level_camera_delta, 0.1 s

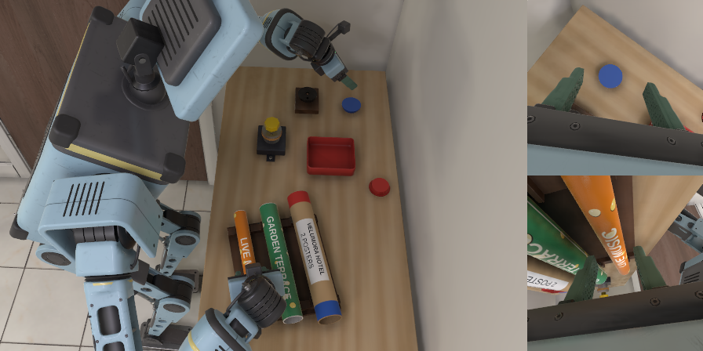R -25 1122 510, -12 77 63, -98 0 -18, 48. L 227 1049 1074, 57 79 22, 35 1 -94, 79. Base. Camera 1199, 0 82 57, 100 0 0

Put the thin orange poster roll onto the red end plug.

R499506507500500500497 L500500500 B500500500
